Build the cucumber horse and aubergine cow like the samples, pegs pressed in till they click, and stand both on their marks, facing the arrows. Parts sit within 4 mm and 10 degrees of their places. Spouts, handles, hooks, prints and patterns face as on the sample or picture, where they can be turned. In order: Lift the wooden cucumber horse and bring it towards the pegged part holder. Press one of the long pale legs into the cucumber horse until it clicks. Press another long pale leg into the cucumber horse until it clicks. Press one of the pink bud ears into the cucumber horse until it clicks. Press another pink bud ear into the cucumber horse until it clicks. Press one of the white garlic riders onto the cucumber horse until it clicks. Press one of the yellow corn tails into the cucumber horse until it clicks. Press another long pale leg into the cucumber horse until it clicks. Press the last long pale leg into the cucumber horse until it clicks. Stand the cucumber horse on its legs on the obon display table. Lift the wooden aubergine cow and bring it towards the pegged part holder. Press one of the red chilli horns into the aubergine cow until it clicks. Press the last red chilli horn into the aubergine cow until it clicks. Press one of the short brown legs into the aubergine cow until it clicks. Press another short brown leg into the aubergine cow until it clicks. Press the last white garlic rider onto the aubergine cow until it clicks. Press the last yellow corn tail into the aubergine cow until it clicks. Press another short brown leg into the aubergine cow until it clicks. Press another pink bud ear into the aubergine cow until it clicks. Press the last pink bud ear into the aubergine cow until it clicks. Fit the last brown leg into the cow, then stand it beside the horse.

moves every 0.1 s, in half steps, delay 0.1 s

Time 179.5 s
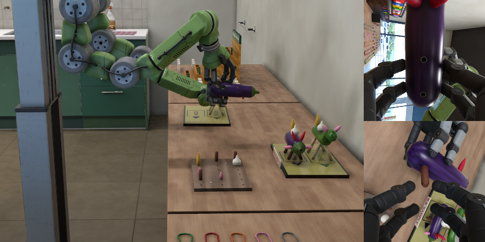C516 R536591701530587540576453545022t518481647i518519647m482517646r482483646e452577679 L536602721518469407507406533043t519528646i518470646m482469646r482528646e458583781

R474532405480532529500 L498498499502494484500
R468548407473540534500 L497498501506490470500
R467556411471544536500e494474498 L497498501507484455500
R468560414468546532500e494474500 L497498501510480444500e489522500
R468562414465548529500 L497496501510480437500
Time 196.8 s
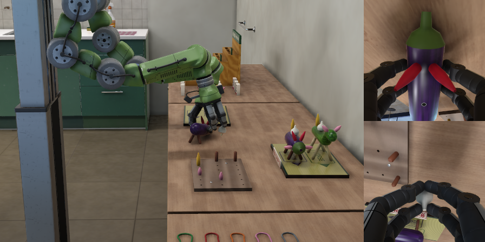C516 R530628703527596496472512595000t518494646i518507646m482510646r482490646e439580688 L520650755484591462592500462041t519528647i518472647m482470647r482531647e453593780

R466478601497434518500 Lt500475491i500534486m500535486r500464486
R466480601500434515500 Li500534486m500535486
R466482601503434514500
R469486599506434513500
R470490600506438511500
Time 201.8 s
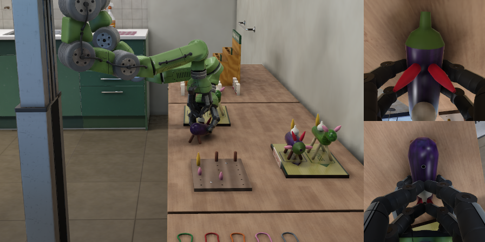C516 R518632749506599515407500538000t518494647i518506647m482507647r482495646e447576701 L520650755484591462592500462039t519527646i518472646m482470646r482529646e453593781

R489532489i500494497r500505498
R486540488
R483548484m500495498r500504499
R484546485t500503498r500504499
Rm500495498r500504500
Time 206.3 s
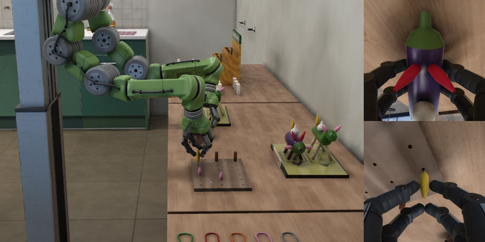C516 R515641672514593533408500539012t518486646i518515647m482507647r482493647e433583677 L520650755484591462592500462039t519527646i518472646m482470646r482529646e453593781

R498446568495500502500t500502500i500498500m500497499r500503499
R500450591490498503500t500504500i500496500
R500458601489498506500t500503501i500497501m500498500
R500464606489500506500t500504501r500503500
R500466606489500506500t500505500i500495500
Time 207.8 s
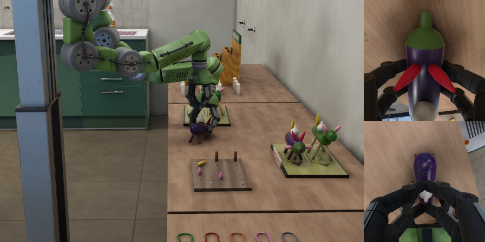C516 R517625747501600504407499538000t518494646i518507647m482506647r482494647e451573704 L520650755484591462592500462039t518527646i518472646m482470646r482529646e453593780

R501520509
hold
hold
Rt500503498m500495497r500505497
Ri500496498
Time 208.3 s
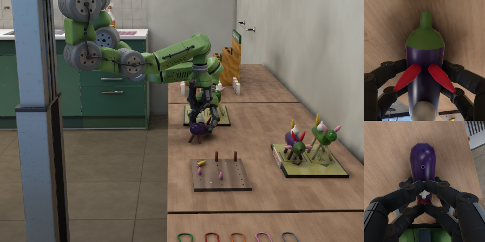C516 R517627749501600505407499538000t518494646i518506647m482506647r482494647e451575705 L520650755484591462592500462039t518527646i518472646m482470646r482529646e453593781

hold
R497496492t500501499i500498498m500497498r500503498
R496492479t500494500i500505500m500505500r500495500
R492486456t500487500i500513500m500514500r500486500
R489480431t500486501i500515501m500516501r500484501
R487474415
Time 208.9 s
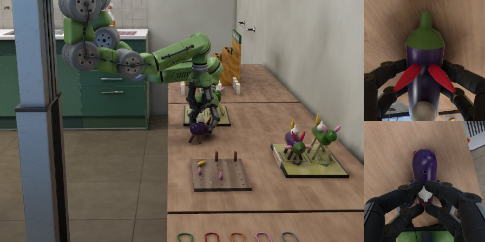C516 R517625743501600506407499538013t518485646i518514646m482514646r482486646e448575700 L520650755484591462592500462039t518527646i518472646m482470646r482529646e453593781

R485470408r500494500e471486460 Le503500499
R484470405i500502500m500502500r500499500 L498488499
R485470403 L498470499
R486472406m500499500 L502444494489494500500
R487472410i500499500e483496474 L505420487471482501500e502492505
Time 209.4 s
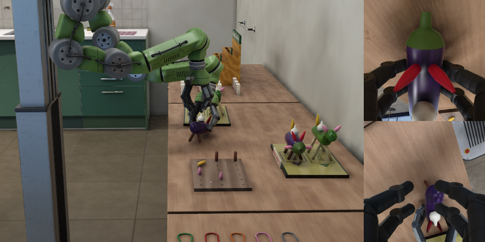C516 R513618718502600506407499538028t518478647i518522647m482523647r482478647e440572690 L520646755485591461593500462039t518527646i518472646m482470646r482529646e453592781

R487476426e489506480 L508406480455474504500e495490522
R491484447t500501500m500499500r500501500 L512400470444470505500
R494492467 L514400465439468508500
R497496486 L516406461438470509500
L514420465449476508500
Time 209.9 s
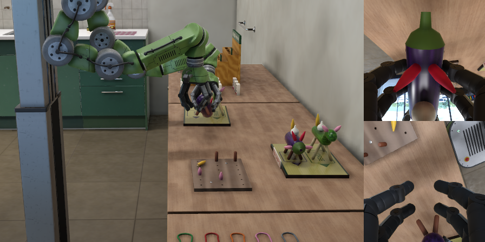C516 R512614704501600506407499538026t518479647i518521647m482521647r482479647e437572687 L524621747496564424599493489039t518527646i518472646m482470646r482529646e450591786

L511440472468486504500
L505462483484494502500
L502482490
hold
L497498501
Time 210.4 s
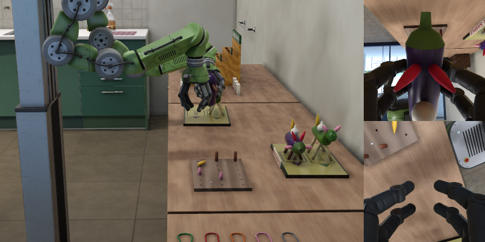C516 R512614703501600505407499538026t518479647i518521647m482521647r482479647e438572687 L526610741502547412600495500039t518527646i518472646m482470646r482529646e449591786

hold
Rt500497501i500503501m500502501r500498501
Rt500484504i500515504m500515504r500485504 L498498499
Rt500469504i500533504m500534504r500466504
Rt500456500i500545500m500545500r500455500
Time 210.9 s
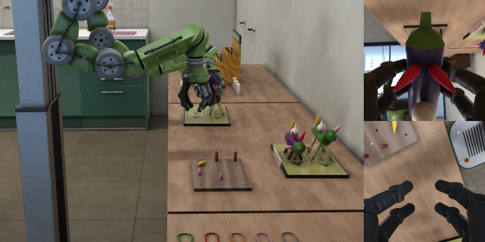C516 R512614704501600505407499538045t518469650i518530650m482530650r482470650e438572687 L526609741502547412600495500039t518527646i518472646m482470646r482529646e449591786

Rt500466497i500538496m500538496r500462496
Rt500480496m500522495r500478495
Rt500490497
hold
hold
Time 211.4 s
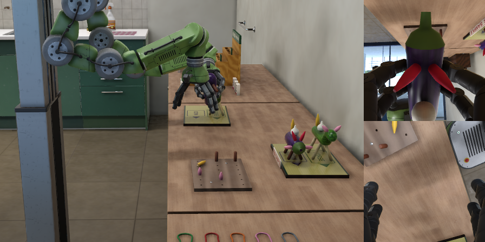C516 R512614704501600505407499538126t518426647i518573647m482573647r482427647e438572687 L526610741502547412600495499039t518527646i518472646m482470646r482529646e449591786

R500502489500510500500t500511500i500495500m500495500r500505500
R502504479500524500500t500513500i500489500m500489500r500511500
R504506474499544502500t500511499i500489499m500489499r500511499
R503508475499558504500t500507499i500490499m500490499r500510499
R505506478499566504500t500506500i500490500m500489500r500511500
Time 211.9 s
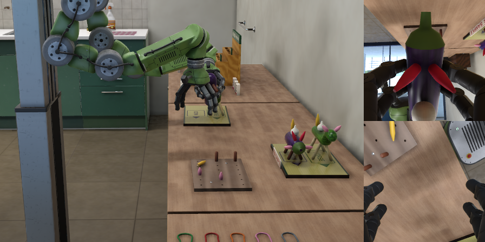C516 R513615699501600505419498558108t518438647i518562647m482562647r482438647e438574686 L526610741502547412600495499039t518527646i518472646m482470646r482529646e449591786

R505506478501570503500t500505500i500488500m500488500r500512500
R505506478501572503500t500505500i500488500m500488500r500512500
R503508477499572504500t500506500i500489499m500488498r500512498
R503506477499570504500t500507500i500488493m500488492r500512492e506504496 Le502502501
R502506479499570502500t500508500i500488488m500487487r500513487e504504495
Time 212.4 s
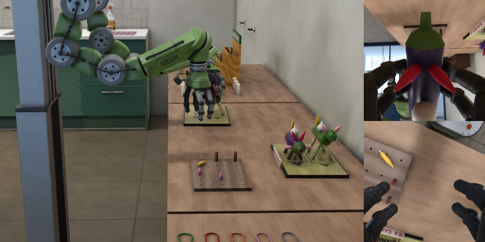C516 R514617694501600504470497595081t518448647i518545646m482544645r482456645e440578685 L526610741502547412600495500039t518527646i518472646m482470646r482529646e449592786

R502508479499572502500t500509498i500488486m500488487r500512487e506512496 Le502498501
R504508480499572502500t500509493i500490490m500490491r500510491e510510497
R504506480499570502500t500509490i500490495m500490496r500510496e508504497 Lm500536485
R502510479499570502500t500510488i500491499m500494499r500506499e506506496
R505508478499572502500t500511491i500495500m500495500r500505500
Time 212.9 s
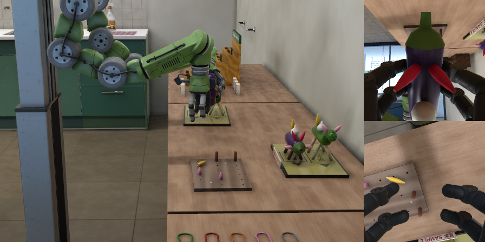C516 R516619688501600503534497594048t518463638i518526631m482526631r482474631e441580683 L526610741502547412600495499039t518527646i518472646m482470646r482529646e450592786

R504508480499572502500t500510494i500495500m500495500r500505500
R504508480499570502500t500507498e506508496
R502510479499572502500t500505499
R501510481500572500500t500506500
R501512481500572500500t500504499i500498499m500498499r500502499
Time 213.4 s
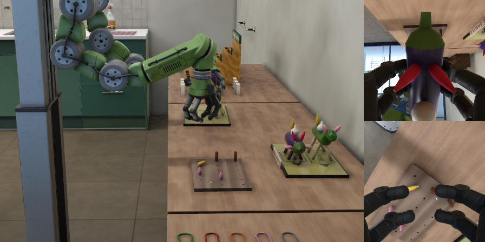C516 R517622683500600502585499553029t518476631i518520631m482520631r482480631e443583682 L526610741502547412600495499039t518527646i518472646m482470646r482529646e449592786

R504510480499570502500t500505498i500494497m500494497r500506497e510508497
R503512482499570502500t500499500i500499500m500499500r500501500e508504497
R502512484498570499500t500500501i500502501m500502501r500498501
R500514483498572499500t500500501
R503514482498572499500
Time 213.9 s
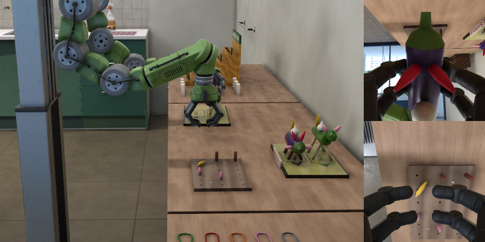C516 R518626678500600501600500491024t518479631i518519630m482519630r482481630e444586681 L527610741502547412600495500039t518527646i518472646m482470646r482529646e449592786

R502522484499570502500
R503544488500554500500
R502566490500538500500
R499566493500520500500
R499548497
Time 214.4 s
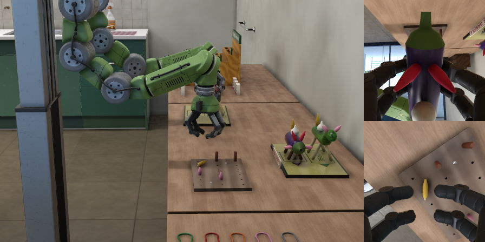C516 R519637674499600500583501445024t518480631i518520631m482520630r482480630e445594680 L526610741502547412600495500039t518527646i518472646m482470646r482529646e449592786

R497526501
R497508501499500497500
hold
hold
R496512499
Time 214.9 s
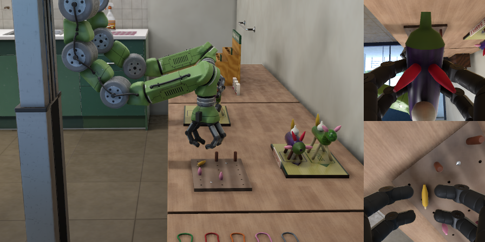C516 R519642674500600500583500444024t518480631i518520631m482520630r482480630e444595680 L526609741502547412600495499039t518527646i518472646m482470646r482529646e449592786

R496526499500498500500
R499542497
R499550497500498500500
R496544499
R496532500
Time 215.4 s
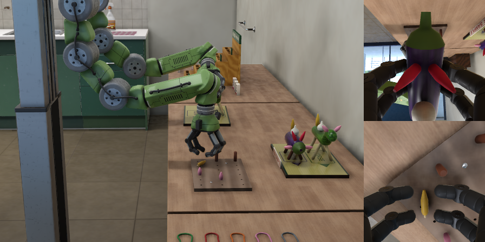C516 R519652674500600500584500445024t518480631i518520631m482520630r482480630e443598680 L527610741502547412600495500039t518527646i518472646m482470646r482529646e449592786

R497520501
R498514499
hold
hold
hold
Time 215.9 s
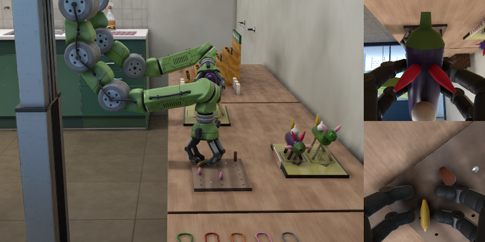C516 R519657674500600500584500445024t518480631i518520631m482520630r482480630e442598680 L526610741502547412600495499039t518527646i518472646m482470646r482529646e449592786

hold
R499504502t500504500i500497500m500497500r500503500
R499508502t500506500i500495500m500495500r500505500
Ri500495500
R497502501499498502500t500503500i500495500m500495500r500505500
Rt500502500i500495500m500495500r500505500
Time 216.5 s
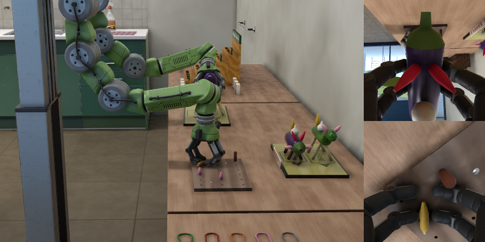C516 R520658674500600500584500445014t518485630i518516630m482516630r482484630e443599680 L526610741502547412600495499039t518527646i518472646m482470646r482529646e449592786

R497502501500500500500t500502500i500495500m500495500r500505500
Rt500503500i500495500m500498500r500502500
R496502499t500503500i500495500m500501500r500499500
Rt500504500i500495500
Rt500504500i500495500
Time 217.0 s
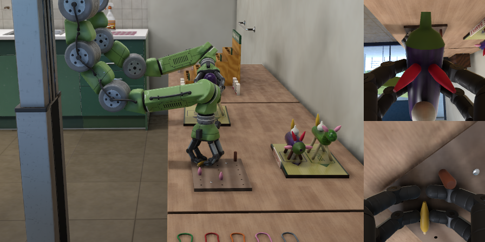C516 R520658674500600500584500446003t518489630i518508630m482513631r482487631e443599680 L526610741502547412600495499039t518527646i518472646m482470646r482529646e450592786

Rt500504500
Rt500504500
Rt500504500
R496502500t500500499i500497498m500497499r500503499
Rt500502497i500494496m500493497r500506497
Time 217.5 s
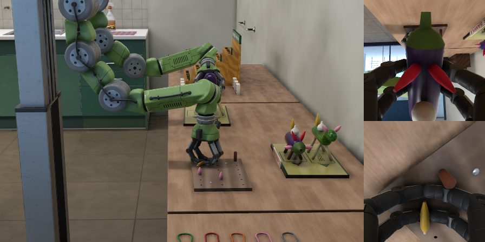C516 R520657674500600500584500446000t518493631i518506631m482514631r482486631e443599680 L526609741502547412600495499039t518527646i518472646m482470646r482529646e450592786

Ri500492495m500492496r500508496
Rt500504498
hold
R497498501
R497490501t500503498
R498480499
R498466499
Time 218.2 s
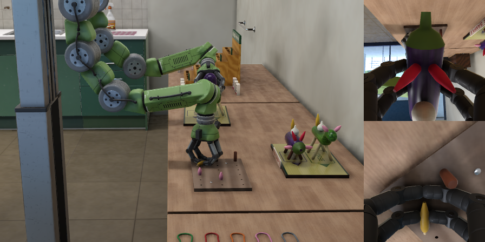C516 R519657674499600500584500446000t518493630i518504630m482512630r482488630e442598680 L526610741502547412600495499039t518527646i518472646m482470646r482529646e449592786

R500454500
R499466502
R497486501
hold
Ri500494497m500494497r500506497
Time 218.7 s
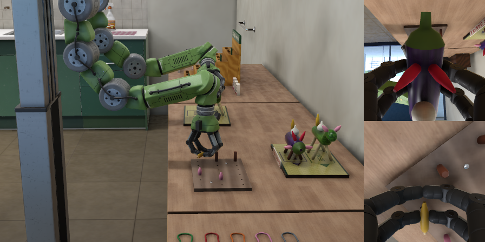C516 R519650674500600500584500446000t518493630i518504630m482512630r482488630e443597680 L526609741502547412600495499039t518527646i518472646m482470646r482529646e449592786

R497494501t500500499i500498499m500498499r500502499
R497476501
R498454506503498499500i500499499
R500428515505496498500t500501500
R500408526508494497500
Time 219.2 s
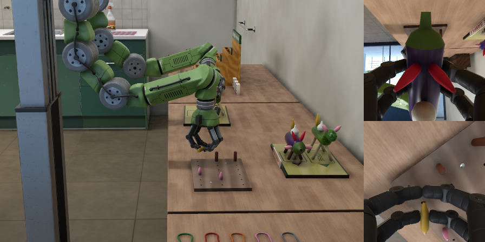C516 R519641676501600502585500447000t518491630i518505630m482512630r482487630e444595680 L526610741502547412600495499039t518527646i518472646m482470646r482529646e449592786

R500400537510490496500i500498499
R501400546513486494500
R502402555516484493500
R501404561518486492500
R501408563516486492500
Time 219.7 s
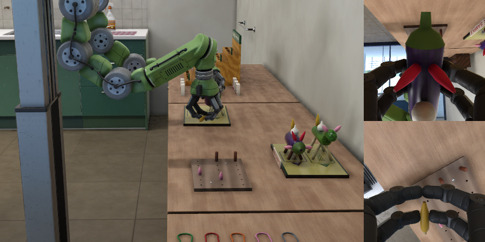C516 R520615688506599514590500457000t518492630i518505630m482512630r482487630e446585682 L526610741502547412600495499039t518527646i518472646m482470646r482529646e450592786

R502410565516486492500
R502414570516486492500e500430511 Le502502501
R502416574516486492500t500502499i500497499e504442512 Le502504501
R504418575515486489500e514462514 Lt500477492i499534486m499536484r499466487e502504501
R503422577516486487500
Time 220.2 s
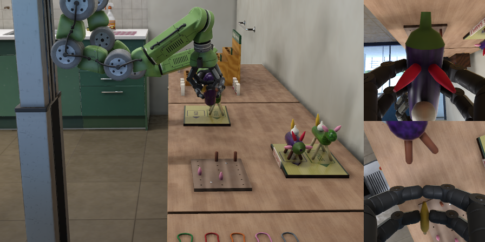C516 R522593707512595528595498469000t518492630i518505630m482512630r482487630e447571685 L526610741502547412600495499039t519527646i518472646m482471646r482530646e450592786

R505424579516486487500
R503426583515486489500 Li499534486m499535485r499466487
R504430586515486489500
R503436588516486487500
R503444594517488485500i500498499
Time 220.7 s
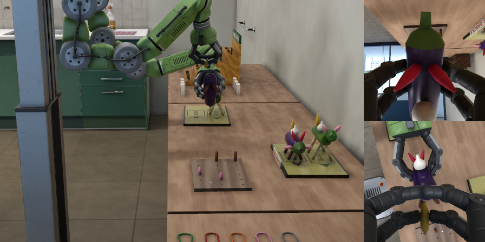C516 R523574730517589542598491480000t518492630i518505630m482512630r482487630e454567691 L526610741502547412600495499039t519527646i518472646m482471646r482530646e450593786

R504456597514488486500t500501499e533510537
R505480599514488486500e527520539 Le504494501
R506512591513490488500
R503552557510494491500
R500576522507496494500
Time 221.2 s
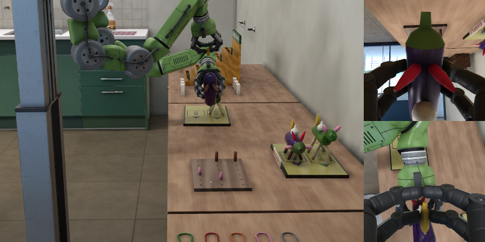C516 R525573754521582553598482488000t518492630i518505630m482512630r482487630e459575700 L527610741502547412600495500039t519527646i518472646m482471646r482530646e450592786

R499566493
R498540478
R497516481501500498500
R499504493
Rt500502499
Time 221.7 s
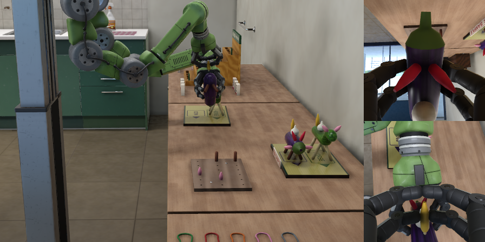C516 R526583752522581555597481489000t518492630i518505630m482512630r482487630e455581697 L526609741502547412600495499039t519527646i518472646m482471646r482530646e449592786

R497500501
hold
Ri500497499
Re507504503 Li499534486m499535485r499466487e504510500
R497504490i500498498 Li499534486m499535485r499466487
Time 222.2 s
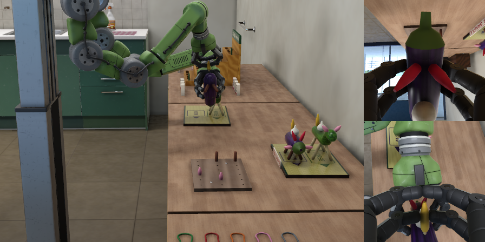C516 R526583752522581555597481489000t518492630i518504630m482512630r482487630e456582697 L526610741502547412600495499039t519527646i518472646m482471646r482530646e450593786

R499512480501498498500 Li499534486m499535485r499466487
R501512477 Li499534486m499535485r499466487
R497512480i500498499 Li499534486m499535485r499466487
R498508484 Li499534486m499535485r499466487
R498506488 Li499534486m499535485r499466487
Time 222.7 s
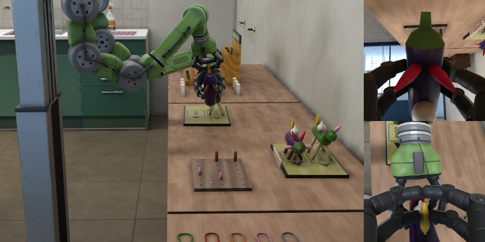C516 R526586747522580555597480489000t518492630i518505630m482512630r482487630e454584695 L526609741502547412600495499039t519527646i518472646m482471646r482530646e450593786

R498506488 Li499534486m499535485r499466487
R498506488t500501500 Li499534486m499535485r499466487
R497504492 Li499534486m499535485r499466487
Li499534486m499535485r499466487
Li499534486m499535485r499466487
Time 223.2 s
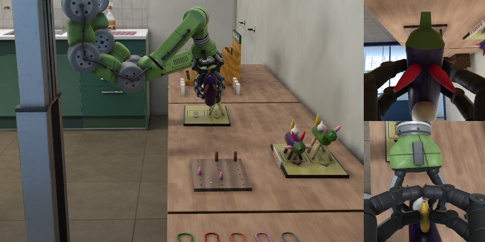C516 R526588745522580555597480489000t518492630i518505630m482512630r482487630e453585694 L526610741502547412600495499039t519527646i518472646m482471646r482530646e450593786

R498498499 Li499534486m499535485r499466487
Li499534486m499535485r499466487
Rt500500499i500500499m500499499r500501499 Li499534486m499535485r499466487
R497500497t500495500i500506500m500502500r500498500 Li499534486m499535485r499466487
Rt500491501i500512501m500506501r500495501 Li499534486m499535485r499466487
Rt500491501i500513501m500506501r500494501 Li499534486m499535485r499466487
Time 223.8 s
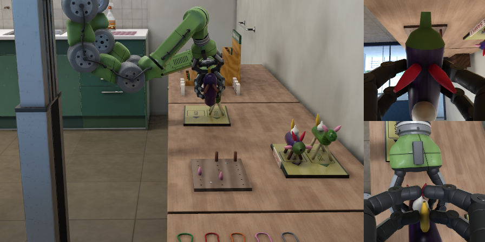C516 R526588745522580555597480489007t518487630i518510630m482515630r482485630e453585694 L526610741502547412600495499039t519527646i518472646m482471646r482530646e450593786

Li499534486m499535485r499466487
Li499534486m499535485r499466487
Li499534486m499535485r499466487
Li499534486m499535485r499466487
R495490496 Li499534486m499535485r499466487
R492478493 Li499534486m499535485r499466487
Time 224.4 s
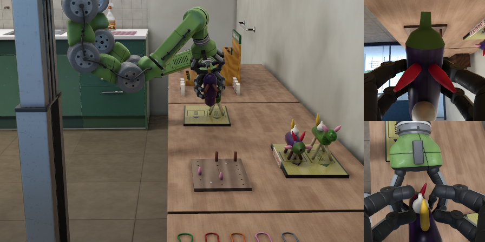C516 R526587745522580555597480489022t518481631i518519631m482519631r482481631e453585694 L526610741502547412600495499039t519527646i518472646m482471646r482530646e450593786

R489460496 Li499534486m499535485r499466487
R487446499 Li499534486m499535485r499466487
R488444504 Li499534486m499535485r499466487
R490456504 Li499534486m499535485r499466487
R492476503 Li499534486m499535485r499466487
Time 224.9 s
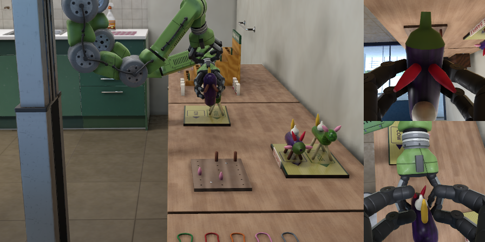C516 R524576745523580555597480489022t518481631i518519631m482519631r482481631e456579695 L526610741502547412600495499039t519527646i518472646m482471646r482530646e450593786

R496490500 Li499534486m499535485r499466487
Li499534486m499535485r499466487
Li499534486m499535485r499466487
Li499534486m499535485r499466487
Rt500496503i500503503m500503503r500497503 Li499534486m499535485r499466487
Rt500487511i500517513m500517513r500483513 Li499534486m499535485r499466487
Rt500468516i500537517m500537517r500463517 Li499534486m499535485r499466487
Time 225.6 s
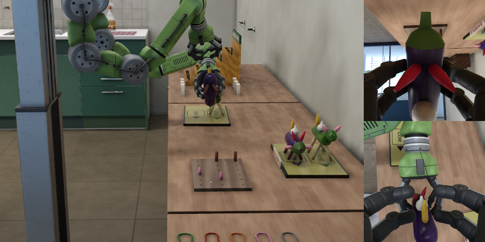C516 R523575745522580555597480489026t518479633i518521633m482521633r482479633e457579695 L526610741502547412600495499039t519527646i518472646m482471646r482530646e450593786

Rt500457512i500547511m500547511r500453511 Li499534486m499535485r499466487
Rt500465505i500533504m500533504r500467504 Li499534486m499535485r499466487
Rt500479499i500520498m500520498r500480498 Li499534486m499535485r499466487
Rt500489498 Li499534486m499535485r499466487
Li499534486m499535485r499466487
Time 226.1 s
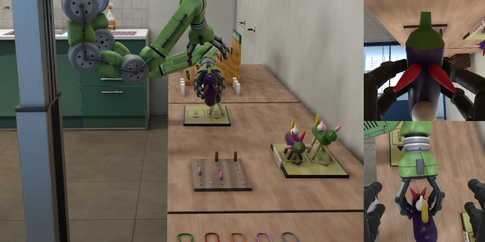C516 R523575745522580555597480489125t518430647i518571647m482571647r482429647e457579695 L526610741502547412600495499039t519527646i518472646m482471646r482530646e450593786

Li499534486m499535485r499466487
Rt500501500i500499500m500499500r500501500 Li499534486m499535485r499466487
R496500499499492497500t500512500i500493500m500493500r500507500 L496508505503502499500i499534486m499535485r499466487
R496504499497482492500t500513500i500488500m500488500r500512500 L491522511507502499500i499534486m499535485r499466487
R496508499496472490500t500511500i500488500m500489500r500511500 L487544521521508496500i499534486m499535485r499466487
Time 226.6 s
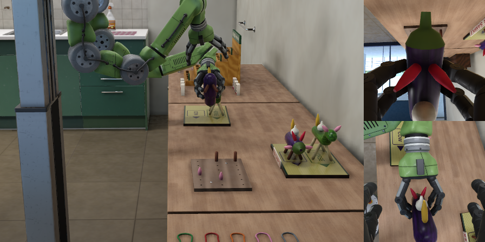C516 R523575745521580556597479493118t518434647i518568647m482568647r482432647e457578695 L526611742502548413600494499039t519527646i518472646m482471646r482530646e449594786

R494510500494466487500t500507500i500489500m500489500r500511500 L484564530537518493500i499534486m499535485r499466487
R494510500493464486500t500505500i500489500m500489500r500511500 L484578534549524492500i499534486m499535485r499466487
R494512498492462484500t500504500i500488500m500489500r500511500 L483586536552528493500i499534486m499535485r499466487
R494514498492460484500t500505500i500489500m500489500r500511500 L483588532554530494500i499534486m499535485r499466487
R494514498492458484500t500507500i500488500m500489500r500511500 L484590528553530496500i499534486m499535485r499466487
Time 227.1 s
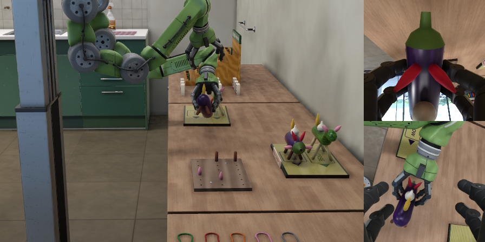C516 R522578745514582556591467526089t518445647i518550647m482550647r482449647e457577694 L522631751490577437597493477039t519527646i518472646m482471646r482530646e452593784

R494514500492456484500t500508500i500488500m500489500r500511500 L488578519540524497500i499534486m499535485r499466487
R494512500490454481500t500509500i500488500m500489500r500511500 L491562511522514498500i499534486m499535485r499466487
R494514500490452481500t500509500i500488500m500488500r500512500 L496544505i499534486m499535485r499466487
R493514501490452481500t500509500i500488500m500488500r500512500 L497526503503500499500i499534486m499536485r499466487
R493514501490450481500t500509500i500488500m500487500r500512500 L497512501i499534486m499536485r499466487
